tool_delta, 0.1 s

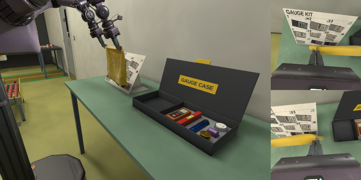R -107 77 945, 35 90 27, 58 1 -81, 3. L -234 77 1121, 37 90 25, 57 -1 -82, 3. Base. Camera 1229, 0 36 93, 100 -1 0

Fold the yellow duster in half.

R499503502499500500503 L499497502501500499502 B500500500
